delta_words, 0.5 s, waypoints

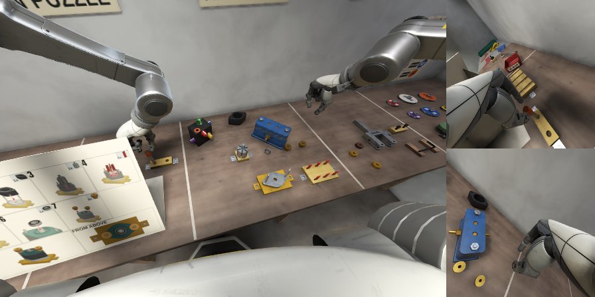R 336 348 461, 14 99 4, -29 0 96, 13, tips 15 30 134, 17 72 135, 7 47 80, -11 43 71. L -269 406 315, 0 100 0, 100 0 9, 13, tips 15 -30 134, 16 -71 136, 7 -47 80, -11 -43 71. Base. Head -9 52. Camera 1366, 0 79 61, 100 0 0

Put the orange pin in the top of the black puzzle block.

R right 0 close 1t501501500i500500500m500500500r500500500 L down 20 tipaway 0 open 1t500501500i500500500m500500500r500500500 B500500500 E500499
